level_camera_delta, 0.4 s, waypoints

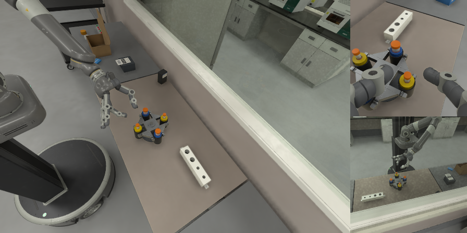R -153 570 461, 70 52 -49, -57 0 -82, 43, tips 0 -34 175, 30 122 160, 0 32 178, -30 125 157. Camera 788, 9 79 60, 99 -11 0

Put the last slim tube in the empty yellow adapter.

R498500502500500500501t500500500i500503497m500499500r500499500
